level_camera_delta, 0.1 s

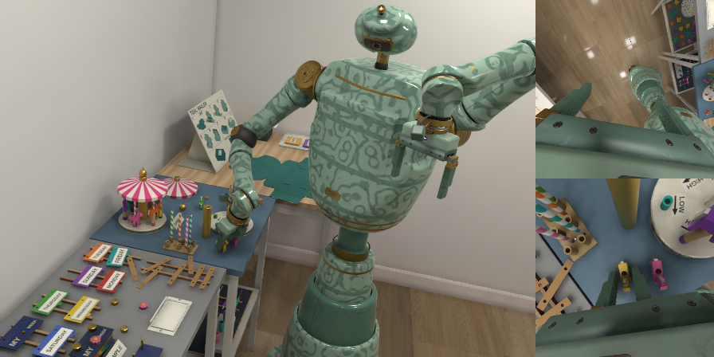R -51 922 1450, -30 93 22, 59 0 81, 26. L 377 446 1021, 0 100 0, -65 0 76, 110. Base. Camera 948, 4 42 91, 99 -11 0

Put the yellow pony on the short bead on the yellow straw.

R501500500500500500494 L500500500 B500500500
